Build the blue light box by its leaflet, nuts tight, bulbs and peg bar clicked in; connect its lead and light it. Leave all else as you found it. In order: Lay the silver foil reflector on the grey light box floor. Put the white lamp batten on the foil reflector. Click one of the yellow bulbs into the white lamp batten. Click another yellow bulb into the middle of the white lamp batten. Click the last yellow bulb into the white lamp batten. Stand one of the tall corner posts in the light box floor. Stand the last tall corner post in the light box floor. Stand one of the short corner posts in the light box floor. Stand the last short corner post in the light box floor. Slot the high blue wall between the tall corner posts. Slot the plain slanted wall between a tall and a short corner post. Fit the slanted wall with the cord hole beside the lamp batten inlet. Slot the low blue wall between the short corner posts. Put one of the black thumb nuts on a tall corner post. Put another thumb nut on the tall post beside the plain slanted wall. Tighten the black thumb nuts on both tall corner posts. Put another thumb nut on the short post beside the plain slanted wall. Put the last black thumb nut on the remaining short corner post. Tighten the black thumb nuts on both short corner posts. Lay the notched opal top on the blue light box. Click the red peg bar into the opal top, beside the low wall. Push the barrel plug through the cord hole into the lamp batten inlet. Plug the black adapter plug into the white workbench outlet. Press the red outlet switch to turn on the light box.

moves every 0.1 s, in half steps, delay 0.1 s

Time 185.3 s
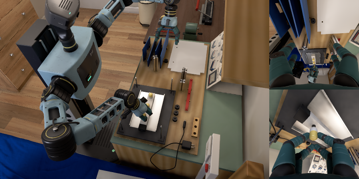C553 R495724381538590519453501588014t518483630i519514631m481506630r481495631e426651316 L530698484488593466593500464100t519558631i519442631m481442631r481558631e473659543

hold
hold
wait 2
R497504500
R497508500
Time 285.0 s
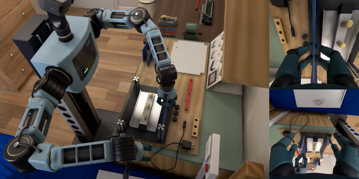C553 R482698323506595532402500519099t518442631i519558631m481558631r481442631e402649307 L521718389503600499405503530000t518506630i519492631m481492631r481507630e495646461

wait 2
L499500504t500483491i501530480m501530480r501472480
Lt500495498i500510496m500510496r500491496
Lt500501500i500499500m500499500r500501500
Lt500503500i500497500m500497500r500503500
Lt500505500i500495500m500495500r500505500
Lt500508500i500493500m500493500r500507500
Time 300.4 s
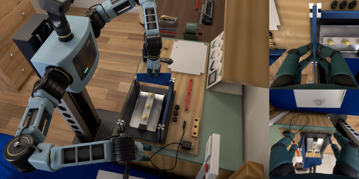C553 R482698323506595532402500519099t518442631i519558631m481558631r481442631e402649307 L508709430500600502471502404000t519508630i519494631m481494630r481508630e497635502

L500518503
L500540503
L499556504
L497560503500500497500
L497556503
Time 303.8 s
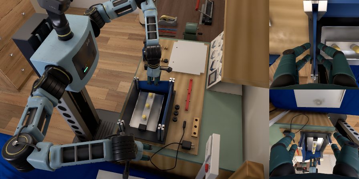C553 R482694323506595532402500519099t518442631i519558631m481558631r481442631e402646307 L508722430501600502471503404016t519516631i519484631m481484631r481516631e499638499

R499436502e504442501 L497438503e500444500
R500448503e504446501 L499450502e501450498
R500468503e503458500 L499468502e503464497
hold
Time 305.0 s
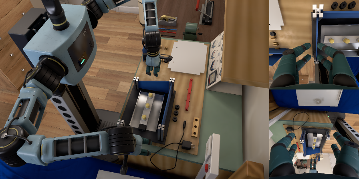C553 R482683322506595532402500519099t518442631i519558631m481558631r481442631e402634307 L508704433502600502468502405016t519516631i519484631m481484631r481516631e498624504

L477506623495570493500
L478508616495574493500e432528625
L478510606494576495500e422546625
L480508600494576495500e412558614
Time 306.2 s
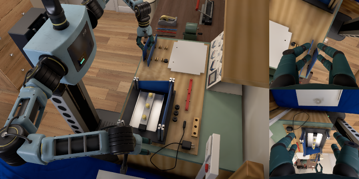C553 R482682323506595532402500519099t518442631i519558631m481558631r481442631e402634307 L499707488500598482400501504016t519516631i519484631m481484631r481516631e446651556

L484536583496550502500
L490544554499532502500e469514500
L494542526
L497530510
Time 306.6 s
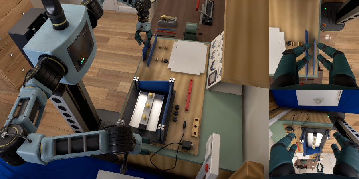C553 R482682323506595532402500519099t518442631i519558631m481558631r481442631e402634307 L496712500494598479404501529016t519516631i519484631m481484631r481516631e438654557

L497516503
hold
hold
hold
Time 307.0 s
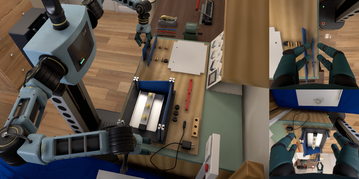C553 R482682323506595532402500519099t518442631i519558631m481558631r481442631e402634307 L496715501494598480405500531016t519516631i519484631m481484631r481516631e438654557

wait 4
L498500499
hold
hold
hold
L505506519500498500500
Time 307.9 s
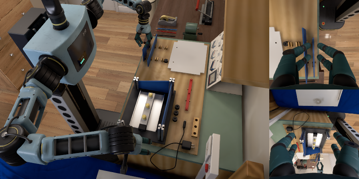C553 R482682323506595532402500519099t518442631i519558631m481558631r481442631e402634307 L496716501494598480405500531016t519516631i519484631m481484631r481516631e438654557

L513514541
L519524562500496500500
L521530569
L517542558503496500500
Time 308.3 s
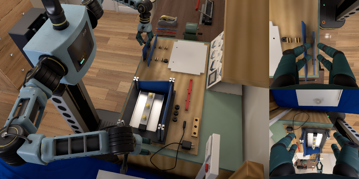C553 R482682323506595532402500519099t518442631i519558631m481558631r481442631e402634307 L499718507494598480405500530016t519516631i519484631m481484631r481516631e437654557

L510548539
L505548519e514486501
L501538508e514484501
L497524503
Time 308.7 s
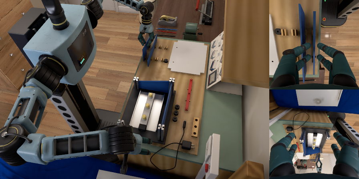C553 R482682323506595532402500519099t518442631i519558631m481558631r481442631e402634307 L501726514494598480404499529016t519516631i519484631m481484631r481516631e437653557

hold
hold
hold
Lt500495500i500505500m500504500r500495500
hold
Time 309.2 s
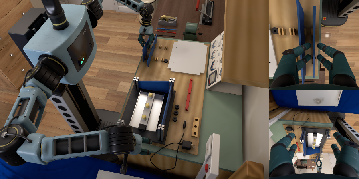C553 R482682323506595532402500519099t518442631i519558631m481558631r481442631e402634307 L501728514494598481404500529016t519516631i519484631m481484631r481516631e438651557

Lt500495500i500505500m500504500
Lt500495500i500505500m500504500r500495500
Lt500495500i500505500m500504500r500495500
Lt500495500i500506500m500504500r500495500
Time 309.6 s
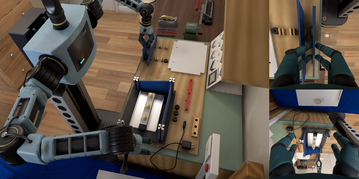C553 R482682323506595532402500519099t518442631i519558631m481558631r481442631e402634307 L501728514494598481404500529004t519509631i519489631m481488631r481511631e438651557

Lt500500499i500501499m500504500r500495500
Lt500489494i500517491m500515493r500485492
Lt500479488i500531480m500529482r500472481
Lt500472482i500540469m500538470r500463469
Lm500537471r500464470
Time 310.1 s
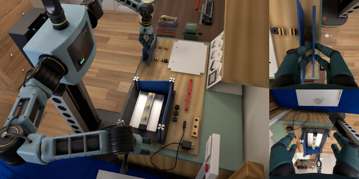C553 R482682323506595532402500519099t518442631i519558631m481558631r481442631e402634307 L501728514494598481404500529000t519507630i519491631m481491631r481506631e438651557

Lt500474483r500464471
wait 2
L500468500498498499500
L498434499498496499500
L498400493500488500500
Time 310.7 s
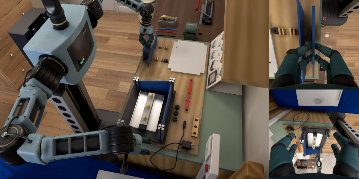C553 R482682323506595532402500519099t518442631i519558631m481558631r481442631e402634307 L501727514494598481404500528000t519506630i519492631m481492630r481506630e438651557

L496384479500482500500e488506498
L493394445499476502500e506504499
L491416410499472502500e531498500
L487446383500468503500e559488497
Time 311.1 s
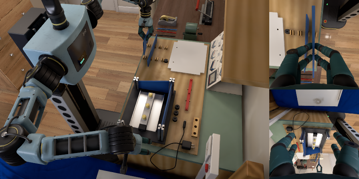C553 R482682323506595532402500519099t518442631i519558631m481558631r481442631e402634307 L500710510496598480402501520000t519506630i519492631m481492630r481506630e435652557

L487466368499464502500
L484476361500462500500
L484480358498460499500
L483482360497458500500
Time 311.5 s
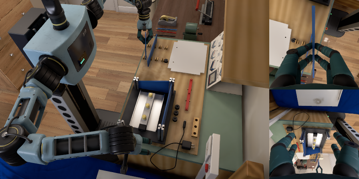C553 R482682323506595531402500519099t518442631i519558631m481558631r481442631e402634307 L499703490500598480400500501000t519506630i519492631m481492630r481506630e446649556

L483482360497456500500
L484482358497454500500e638446429
L483482357497454500500e640442408
L483482357496452499500e632440388
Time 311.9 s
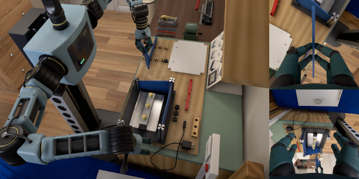C553 R482682323506595531402500519099t518442631i519558631m481558631r481442631e402634307 L497700464505598481404500473000t519506630i519492631m481492630r481506630e473639545

L483482357496452499500e621442371
L483480357496452499500
L484480358497452500500
L484480358497452500500
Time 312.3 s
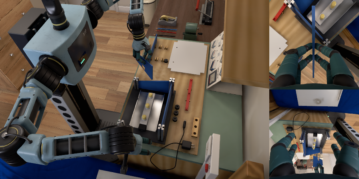C553 R482683323506595531402500519099t518442631i519558631m481558631r481442631e402634307 L495697444509598483413500451000t519506630i519492631m481492630r481506630e488632529

L483482357498452499500
L483482357497454497500t500475484m500537470e536472336
L483482357496456499500e517476336
L484480358496458499500
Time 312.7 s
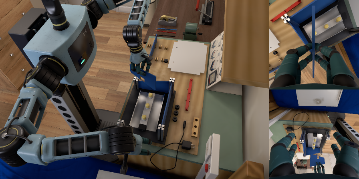C553 R482683323506595531402500519099t518442631i519558631m481558631r481442631e402634307 L493694420514598487429500429000t519506630i519492631m481492630r481506630e499626502

L483480360496458499500
L483482360498460499500
L483482360498462499500
L484482361498466499500
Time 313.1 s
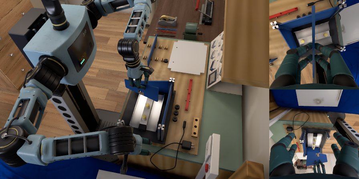C553 R482683323506595531402500519099t518442631i519558631m481558631r481442631e402634307 L491691397517598490448500414000t519506630i519492631m481492630r481506630e498624476

L483482365496470499500
L486484378496474499500
L487486396496480499500
L491492423497486497500
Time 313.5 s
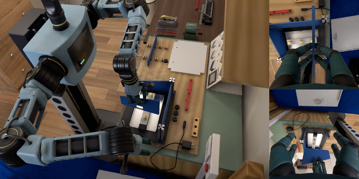C553 R482683322506595532402500519099t518442631i519558631m481558631r481442631e402634307 L489689374518598494465500406000t519506630i519492631m481492630r481506630e490626453

L493496445497492497500
L495498468
L497498485497498497500
hold
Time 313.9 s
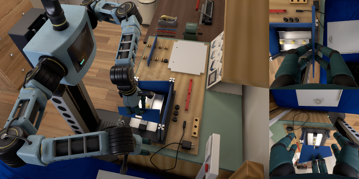C553 R482683323506595532402500519099t518442631i519558631m481558631r481442631e402634307 L487688363519598494471500404000t519506630i519492631m481492630r481506630e482628442

hold
hold
hold
hold
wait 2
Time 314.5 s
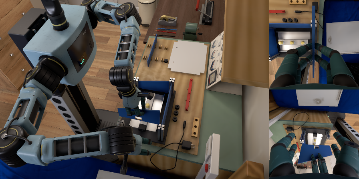C553 R482683323506595532402500519099t518442631i519558631m481558631r481442631e402634307 L488688362519598494471499404000t519506630i519492631m481492630r481506630e482628442

L499498504
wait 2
L496512505503500500500
L495524506506498499500
L493532505
L495528503
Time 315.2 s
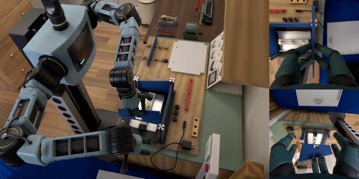C553 R482683323506595532402500519099t518442631i519558631m481558631r481442631e402634307 L487690363520598495472501404000t519506630i519492631m481492630r481506630e482629442

L495518503501500498500t500476485i500539469
hold
hold
L499500504
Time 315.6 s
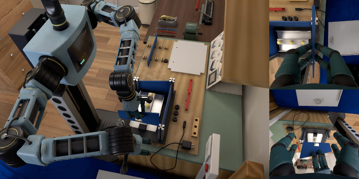C553 R482683323506595532402500519099t518442631i519558631m481558631r481442631e402634307 L487694363520598497472502404000t519506630i519492631m481492630r481506630e481631441

hold
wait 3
L499502502
L499508502
L499512502
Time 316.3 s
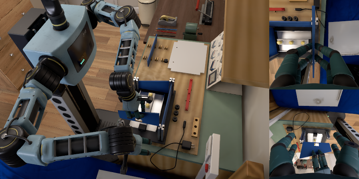C553 R482683323506595532402500519099t518442631i519558631m481558631r481442631e402634307 L487694363520598497472502404000t519506630i519492631m481492630r481506630e481631441

L499514502
L499512502e501520496
L499512502e501522496
L499512504e503520497
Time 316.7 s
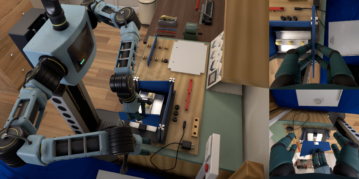C553 R482683323506595532402500519099t518442631i519558631m481558631r481442631e402634307 L487697362520598497472503404000t519506630i519492631m481492630r481506630e482633440

L500514503e500516497
L500514503
L502514501
L500514503
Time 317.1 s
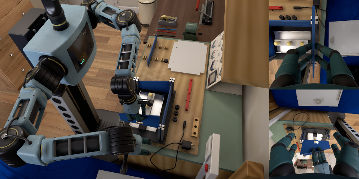C553 R482683323506595532402500519099t518442631i519558631m481558631r481442631e402634307 L487699362520598497472502404000t519506630i519492631m481492630r481506630e482635440

L500512503
L499512504
L499512504
L497514503
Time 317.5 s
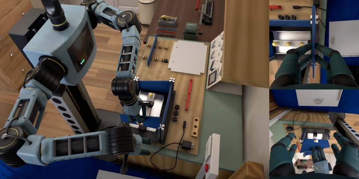C553 R482683323506595532402500519099t518442631i519558631m481558631r481442631e402634307 L488701362520598497472502404000t519506630i519492631m481492630r481506630e482636440

L499514502
L499514502t500476486m500537469
L497514503e500518497
L497512503e499522494
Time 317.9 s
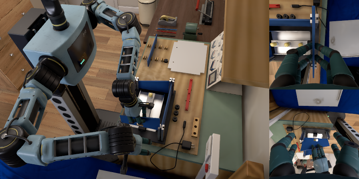C553 R482683323506595532402500519099t518442631i519558631m481558631r481442631e402634307 L488704362520598497472503404000t519506630i519492631m481492630r481506630e482638440

L497512503
L499512504
L499514504
L499514504
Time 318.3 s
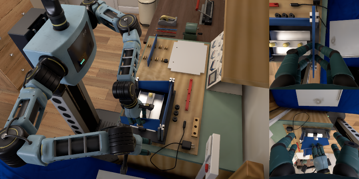C553 R482683323506595532402500519099t518442631i519558631m481558631r481442631e402634307 L488706362520598497472502404000t519506630i519492631m481492630r481506630e482640440

L497512503e498518496
L497508503
hold
hold
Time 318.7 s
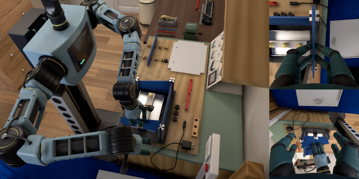C553 R482683323506595532402500519099t518442631i519558631m481558631r481442631e402634307 L488708362520598497472502404000t519506630i519492631m481492630r481506630e482642440

hold
Re503502500 L497520503e495522496
L497540503e495542496
L497558503e492564494
L497560503e490574497
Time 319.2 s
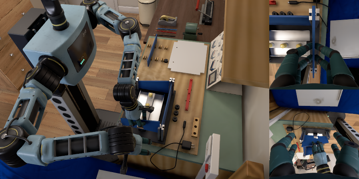C553 R482683323506595532402500519099t518442631i519558631m481558631r481442631e402634307 L488713362520598497472503404000t519506630i519492631m481492630r481506630e482648440

L497548503e490564500
L497530503
hold
hold
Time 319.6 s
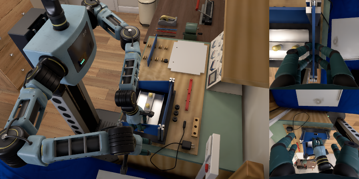C553 R482683323506595532402500519099t518442631i519558631m481558631r481442631e402635307 L488720362520598497472503404000t519506630i519492631m481492630r481506630e481656440

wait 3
R497500503
R497502503 L497502503
R497504503 L497504503
R499506502e503502500 L497506503e497510497
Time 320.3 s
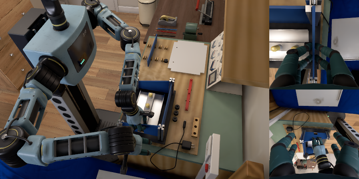C553 R482683323506595532402500519099t518442631i519558631m481558631r481442631e402635307 L488721362520598497472502404000t519506630i519492631m481492630r481506630e481656440

R499508502e503506500 L499506504e498514496
R499508502e503510500 L499508504e498516496
R499510504e503510500 L499510504e500512497
R499510504e503510500 L497510503e498512496
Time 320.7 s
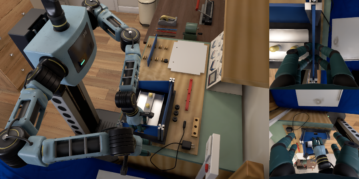C553 R482684322506595532402500519099t518442631i519558631m481558631r481442631e402636307 L487722362520598497472503404000t519506630i519492631m481492630r481506630e481658440

R497510503e503512500 L499510502e497512497
R497510503e503512500 L499508502e495512496
R497508503e503510500 L497508503e497512495
R497508503e503510500 L497508503
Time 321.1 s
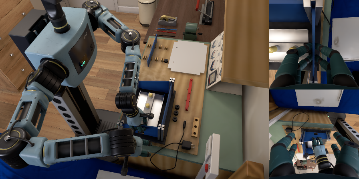C553 R482686323506595532402500519099t518442631i519558631m481558631r481442631e402638307 L487724362520598497472502404000t519506630i519492631m481492630r481506630e481660440

R499506502 L499506504
R499504502 L499506504
hold
R499498502 L499498502
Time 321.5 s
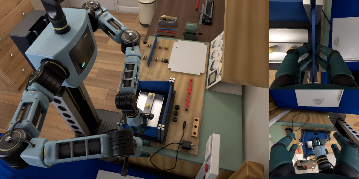C553 R482688323506595532402500519099t518442631i519558631m481558631r481442631e402639307 L487725362520598496472502404000t519506630i519492631m481492630r481506630e481661440

hold
hold
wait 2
L499500504t500479488i500536473m500535473r500466474
Lt500490495i500518490m500518490r500483490
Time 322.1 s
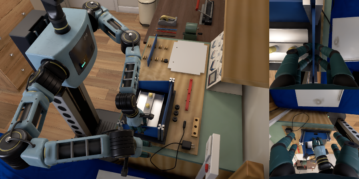C553 R482687322506595532402500519099t518442631i519558631m481558631r481442631e402639307 L487725362520598497472502404000t519506630i519492631m481492630r481506630e481661440

Lt500501500i500499500m500499500r500501500
Lt500503500i500497500m500497500r500502500
Lt500504500i500496500m500496500r500504500
Lt500508500i500494500m500493500r500508500
Lm500493500r500508500
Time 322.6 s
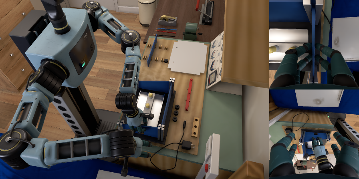C553 R482687322506595532402500519099t518442631i519558631m481558631r481442631e402639307 L487725362520598497472502404005t519509631i519488631m481488630r481509631e481661440

Li500497500m500497500r500505500
hold
hold
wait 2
L497468503
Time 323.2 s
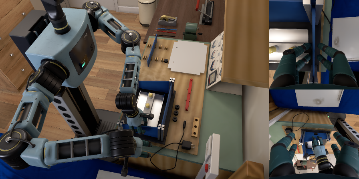C553 R482687322506595532402500519099t518442631i519558631m481558631r481442631e402639307 L487725362520598497472502404016t519516631i519484631m481483631r481516631e481661440

L498440509500498500500
L502426538500490500500m500500501
L509434574500480503500
L514456607500472503500
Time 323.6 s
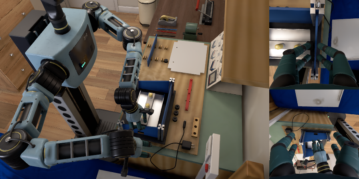C553 R482687322506595532402500519099t518442631i519558631m481558631r481442631e402639307 L487716365520598497475502403016t519516631i519484631m481483631r481516631e484657442

L517476628501464506500
L517492638502460507500
L517498640502454507500
L516500642501452508500
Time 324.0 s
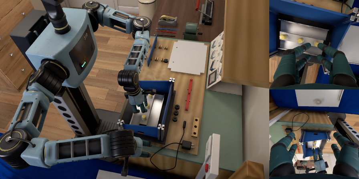C553 R482687323506595532402500519099t518442631i519558631m481558631r481442631e402639307 L490712385518598499494501400016t519516631i519484631m481483631r481516631e495656458

L516500642501448508500
L516500642501446508500
L516502642501444508500
L516502642501442508500
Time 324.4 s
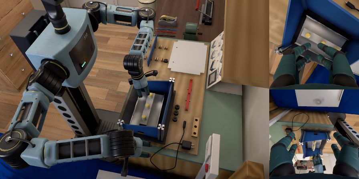C553 R482687322506595532402500519099t518442631i519558631m481558631r481442631e402639307 L493712408514599503523500403016t519516631i519484631m481483631r481516631e501657479

L516500642500440510500
L516500642498440509500
L516500642498440509500
L516500642498442506500
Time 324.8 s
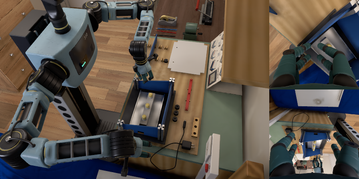C553 R482687322506595532402500519099t518442631i519558631m481558631r481442631e402639307 L496712430508600504553499416016t519516631i519484631m481483631r481516631e501658501

L516502642498444506500
L516502642496446505500
L516502642496446505500
L515502644496448505500
